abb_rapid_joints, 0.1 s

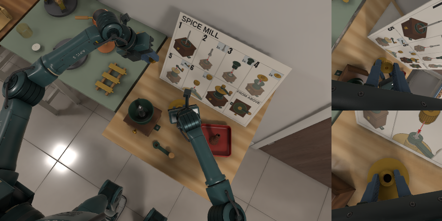R joints 62 15 -73 72 -125 58 12, 599 8 25, 39 35 -85, 67 -74 1, 31. L joints 83 31 -66 66 -93 77 57, 644 158 221, 30 -41 -86, 36 -79 50, 25. Torso joints 418. Base. Camera 304 -106 927, 27 17 -95, 52 -86 0
T_ROB_R: MoveAbsJ [61.7,15.4,-72.8,72.0,-125.2,58.3,12.1], vmax, fine, tool0;
T_ROB_R: g_MoveTo 31.1;
T_ROB_L: MoveAbsJ [82.6,31.5,-66.1,65.7,-92.8,77.4,57.2], vmax, fine, tool0;
T_ROB_L: g_MoveTo 24.6;
Set_torso [417.9];
Set_base [0.0,0.0,0.0];

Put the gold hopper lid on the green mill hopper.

T_ROB_R: MoveAbsJ [62.3,15.7,-72.6,72.8,-124.8,59.2,12.4], vmax, fine, tool0;
T_ROB_R: g_MoveTo 20.7;
T_ROB_L: MoveAbsJ [82.6,31.5,-66.1,65.7,-92.8,77.4,57.3], vmax, fine, tool0;
T_ROB_L: g_MoveTo 15.4;
Set_base [-0.1,0.0,0.0];
